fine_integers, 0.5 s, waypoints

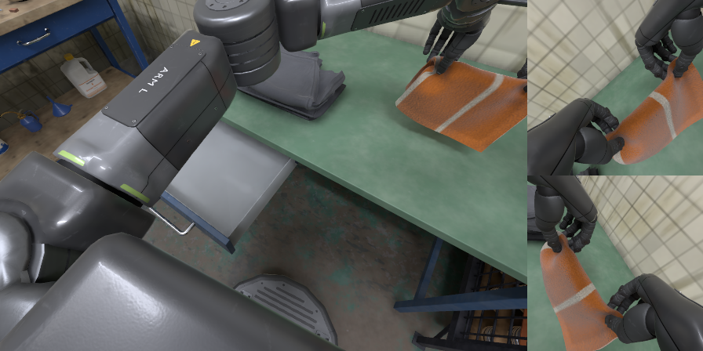R 646 -254 1028, 7 3 -100, 92 39 8, 3, tips 18 42 123, 23 60 126, 4 60 125, -12 51 120, -27 55 110. L 639 -100 1028, 7 -2 -100, -96 28 -7, 6, tips 18 -46 123, 22 -67 126, 5 -66 125, -12 -58 121, -28 -62 109. Base. Head 26 54. Camera 97 29 1324, 46 25 -85, 43 -90 -4
64605,-25397,102831,17009,25849,979,292,1765,4222,12310,2314,6048,12585,403,5982,12511,-1213,5085,12025,-2730,5550,10958,63943,-10034,102780,-18516,24822,-922,562,1758,-4587,12293,2234,-6673,12560,452,-6625,12531,-1192,-5783,12065,-2792,-6190,10941,0,0,0,4492,9482

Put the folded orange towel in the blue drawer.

64623,-25437,102758,17009,25846,959,25,2043,7559,10391,1989,3839,11664,500,4829,12027,-1173,4982,11987,-2723,5546,10959,64050,-9948,102722,-18498,24741,-922,0,2030,-7799,10374,2046,-4490,11800,406,-5415,12070,-1154,-5618,12030,-2792,-6184,10943,42,13,0,4485,9481
